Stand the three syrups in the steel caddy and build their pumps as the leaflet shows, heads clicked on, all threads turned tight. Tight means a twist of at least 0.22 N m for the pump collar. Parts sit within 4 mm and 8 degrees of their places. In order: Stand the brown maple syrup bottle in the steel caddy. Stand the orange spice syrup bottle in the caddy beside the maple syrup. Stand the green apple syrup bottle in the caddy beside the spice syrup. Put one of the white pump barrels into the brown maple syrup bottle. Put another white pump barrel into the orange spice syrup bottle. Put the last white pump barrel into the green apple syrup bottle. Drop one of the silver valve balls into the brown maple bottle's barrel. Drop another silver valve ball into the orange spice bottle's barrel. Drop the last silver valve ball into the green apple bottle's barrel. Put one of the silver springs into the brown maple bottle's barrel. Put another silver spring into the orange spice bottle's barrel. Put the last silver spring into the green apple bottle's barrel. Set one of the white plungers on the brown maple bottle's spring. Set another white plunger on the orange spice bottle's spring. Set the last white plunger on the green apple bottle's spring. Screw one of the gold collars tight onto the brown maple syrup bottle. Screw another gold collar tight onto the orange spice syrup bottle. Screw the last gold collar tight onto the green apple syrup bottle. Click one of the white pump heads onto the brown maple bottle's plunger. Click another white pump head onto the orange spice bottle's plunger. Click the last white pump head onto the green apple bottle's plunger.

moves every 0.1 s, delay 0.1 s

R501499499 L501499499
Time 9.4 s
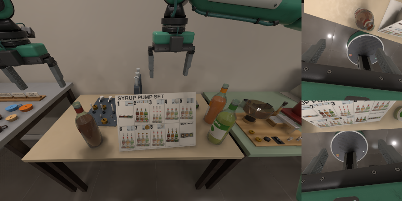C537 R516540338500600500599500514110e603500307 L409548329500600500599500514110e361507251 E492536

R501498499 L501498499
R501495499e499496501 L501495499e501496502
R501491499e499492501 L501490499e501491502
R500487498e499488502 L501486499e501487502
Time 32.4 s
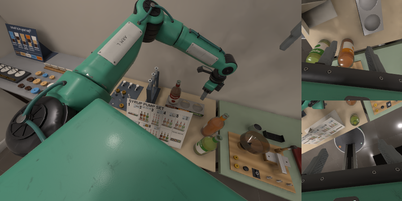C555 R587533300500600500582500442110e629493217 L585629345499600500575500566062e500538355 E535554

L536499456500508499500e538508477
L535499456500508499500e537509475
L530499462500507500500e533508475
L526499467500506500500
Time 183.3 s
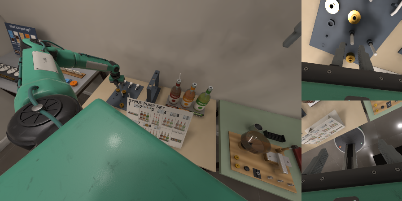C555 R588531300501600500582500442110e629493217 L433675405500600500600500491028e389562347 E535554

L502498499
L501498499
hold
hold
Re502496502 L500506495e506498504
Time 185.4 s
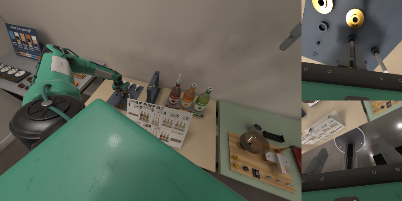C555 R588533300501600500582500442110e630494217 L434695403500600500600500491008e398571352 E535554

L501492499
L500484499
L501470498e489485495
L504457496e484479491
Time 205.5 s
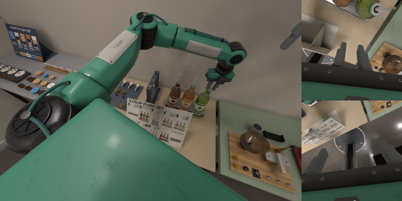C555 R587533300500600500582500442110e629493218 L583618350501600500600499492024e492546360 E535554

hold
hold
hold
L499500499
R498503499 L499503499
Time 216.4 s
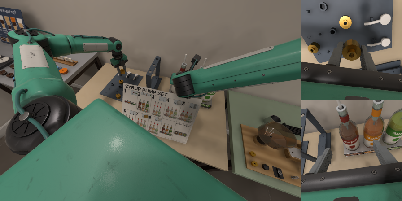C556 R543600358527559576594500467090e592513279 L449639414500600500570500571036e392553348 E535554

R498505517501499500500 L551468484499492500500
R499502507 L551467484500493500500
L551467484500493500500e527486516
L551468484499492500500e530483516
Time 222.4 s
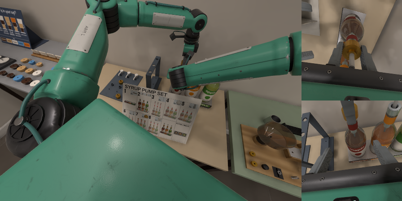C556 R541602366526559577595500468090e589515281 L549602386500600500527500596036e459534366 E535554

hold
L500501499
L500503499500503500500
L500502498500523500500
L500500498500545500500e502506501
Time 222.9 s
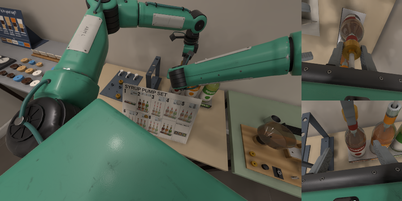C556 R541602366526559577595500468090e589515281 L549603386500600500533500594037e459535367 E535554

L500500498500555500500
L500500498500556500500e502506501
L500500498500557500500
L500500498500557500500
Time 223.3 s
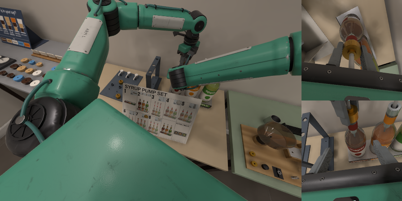C556 R541602366526559577595500468090e589515281 L549603386500600500592500540036e459537367 E535554

L500500498500556500500e502507501
L500500498500556500500
L500500498500557500500e501504500
L500500499500556499500
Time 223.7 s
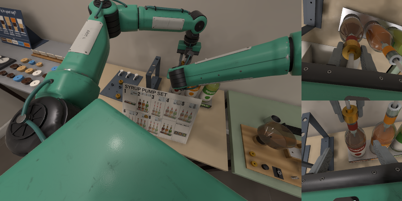C556 R541602366526559577595500468090e589515281 L549603386499600500590500457036e459539367 E535554

L500500499500557499500
L500500499501557499500e501506501
L500500498501557499500
L500500498500556499500
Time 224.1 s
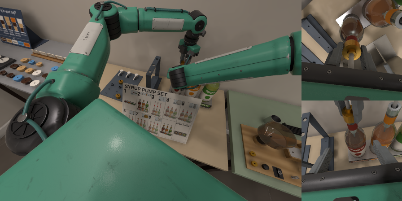C556 R541601366526559577595500468090e589515281 L549603386499600500526500403036e458541368 E535554

L500500499500556499500e501506501
L500500499500557499500
L500500499500556499500e500503500
L500500499501556499500
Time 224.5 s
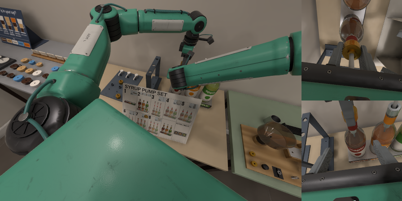C555 R541602366526559577595500468090e589515281 L549603386500600500444500417036e458543368 E535554

L500500499501557499500
L500500499500557499500e502506501
L500500499500556499500
L501500498500556499500e501503500
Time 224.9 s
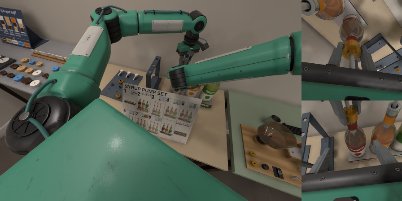C555 R541602366526559577595500468090e589515281 L548603386499600500401499488036e458545368 E535554

L501500498500557499500
L501500499500557499500
L500500499500557498500e501504501
L500500499500553498500
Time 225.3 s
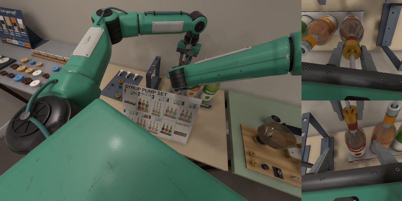C555 R541602366526559577595500468090e589515281 L549603386499600500426499568036e458546368 E535554

L501500498500533499500
L501499498499512499500
hold
hold
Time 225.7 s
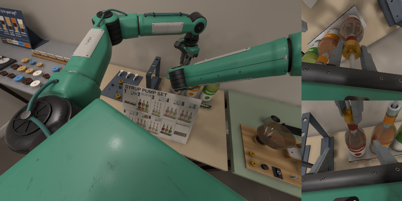C555 R541602366526559577595500468090e589516281 L549604386499600500459500591036e458547368 E535554

L500499498500500499510
L500499498500500499509
hold
L501499499
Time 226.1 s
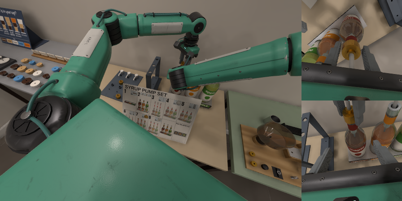C556 R541602366526559577595500468090e589515281 L548604386500600500459500591045e458547368 E535554

L501499499499496500500
L500499498499476500500
L500499498500454500500e501496499
L500499498500445500500
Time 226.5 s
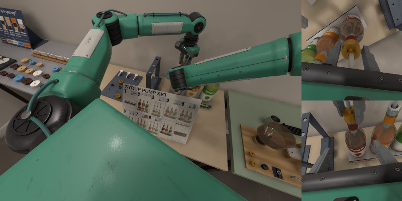C556 R541602366526559577595500468090e589516281 L548604386500600499437501578045e457546368 E535554

L501498498500444500500
L500498499500443501500e504499500
L500499499499444501500
L500499499500443500500e501495499
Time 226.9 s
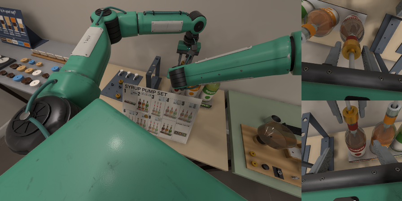C556 R541602366526559577595500468090e590515281 L549603386500600500400500504045e458545368 E535554

L500499498500443500500
L500498498500443500500
L500498498499443500500e504499500
L500499499499443500500
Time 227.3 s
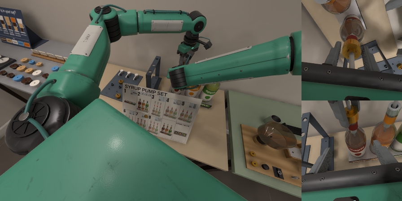C556 R541601366526559577595500468090e590515281 L549603386500600500432500426045e458543368 E535554

L501499499500444500500e503495499
L500499498500444501500
L500498498499444500500
L500499499499443500500e502496499
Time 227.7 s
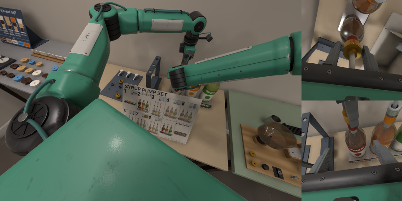C556 R541602366526559577595500468090e589515281 L549603386500600500511500401045e458542368 E535554

L500499499500443500500
L500498498500443500500
L500499498499443500500e502496499
L500499499499443500500
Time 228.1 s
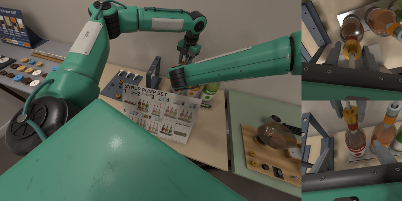C556 R541602366526559577595500468090e589515281 L549603386500600500583500444045e458539367 E535554

L500498499500444501500
L500499498500444501500e504497499
L500499498500447500500
L500498498500467500500
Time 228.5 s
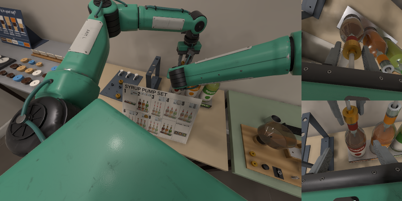C556 R541602366526559577595500468090e589515281 L549603386499600500597501526045e459537367 E535554

L500498499500489500500
hold
hold
L500499498500500500460
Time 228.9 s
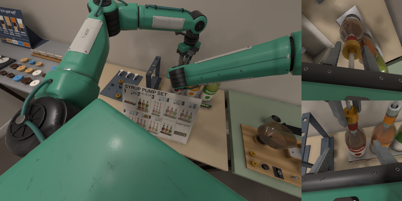C556 R541602366526559577595500468090e590515281 L549603386499600500590501544045e459537367 E535554

L500499498500500500460
L500499498500500500460
L500499499500500500490
L500499499500504500490
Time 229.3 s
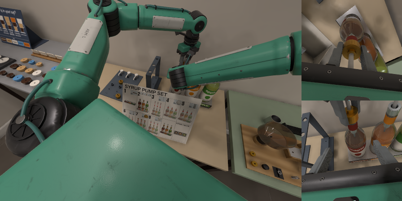C556 R541602366526559577595500468090e589515281 L549603386499600500590501544036e459537367 E535554

L500499498500524499490e502503501
L500500499501546499500
L500500499501556499500e501506501
L500500499500556499500
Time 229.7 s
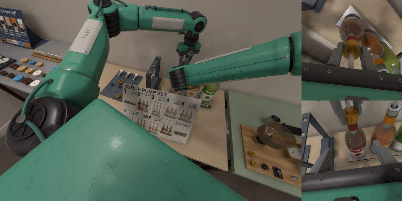C556 R541602366526559577595500468090e589515281 L549603386499600500600501499036e459539367 E535554

L500500498501556499500e501506501
L500500498501556499500
L500501499500557499500e501506501
L500501499500557499500
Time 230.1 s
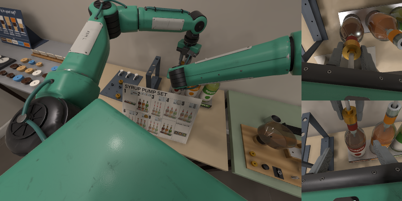C556 R541602366526559577595500468090e589515281 L548603386499600500565501424036e458540368 E535554

L500501498501556499500
L500501498500557499500e501506501
L500501499500557500500
L500501499500557500500e502504500
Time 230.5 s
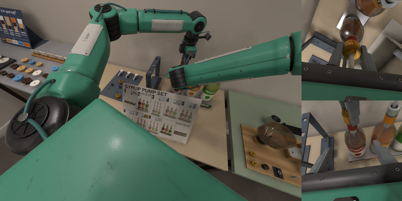C555 R541602366526559577595500468090e589515281 L549603386500600500484500401036e458542368 E535554

L500501499500556499500
L500501499501557499500
L500501499501558499500e502505501
L500500499501557499500
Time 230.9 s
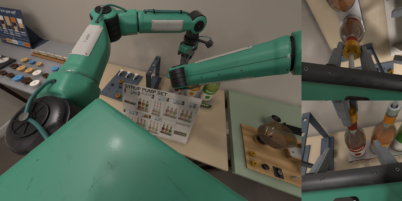C555 R541601366526559577595500468090e590515281 L549603386500600500415500448036e458544368 E535554

L500501499501557499500
L501501499501556499500e501503500
L501500499501557499500
L501500499501557499500
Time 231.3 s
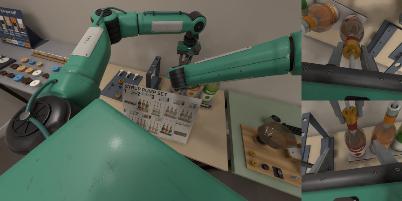C555 R541601366526559577595500468090e590515281 L549603386500600500405500531036e458545368 E535554

L500500499500556499500e502505501
L500500499500553499500
L500500499500533499500
L501500498500512499500
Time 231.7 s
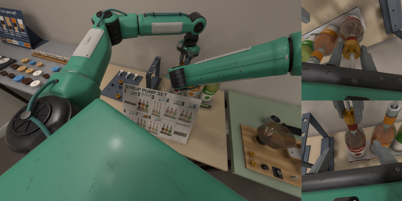C555 R541602366526559577595500468090e589516281 L548604386500600500455500589036e458547369 E535554

hold
L501500499
hold
L501500499500499499510
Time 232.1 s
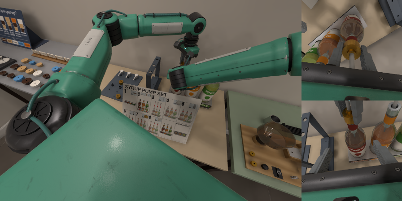C555 R541602366526559577595500468090e590515282 L549604386500600500459500591036e458548369 E535554

L501500499500499499509
hold
L500499498
L500498497500496500500
